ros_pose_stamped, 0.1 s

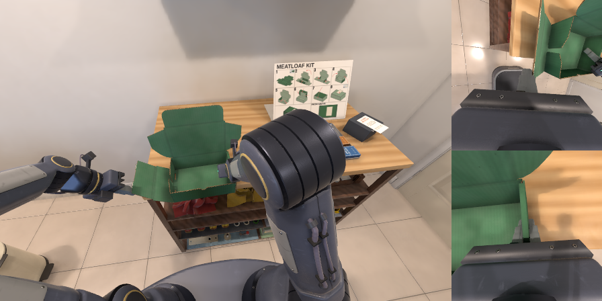R 488 -90 29, 59 2 -81, 3 -100 0, 9. L 403 261 84, 23 -46 -86, 3 -88 47, 0. Base. Head -8 47. Camera 50 -10 624, 67 -10 -73, -14 -99 0
right_pose: {position: {x: 0.4878, y: -0.0901, z: 0.0291}, orientation: {x: -0.951, y: -0.016, z: -0.309, w: 0.005}}
right_gripper: {position: 0.0089}
left_pose: {position: {x: 0.4035, y: 0.2612, z: 0.0836}, orientation: {x: 0.964, y: 0.045, z: 0.107, w: 0.241}}
left_gripper: {position: 0.0000}
base: {forward: 0.0000, left: 0.0000, turn_left: 0.000}
head: {pan: -0.140, tilt: 0.821}

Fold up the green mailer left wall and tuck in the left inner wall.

right_pose: {position: {x: 0.4887, y: -0.0897, z: 0.0235}, orientation: {x: -0.948, y: -0.012, z: -0.318, w: 0.005}}
right_gripper: {position: 0.0000}
left_pose: {position: {x: 0.4047, y: 0.2798, z: 0.0537}, orientation: {x: 0.964, y: 0.044, z: 0.107, w: 0.241}}
left_gripper: {position: 0.0002}
base: {forward: -0.0001, left: 0.0000, turn_left: 0.000}
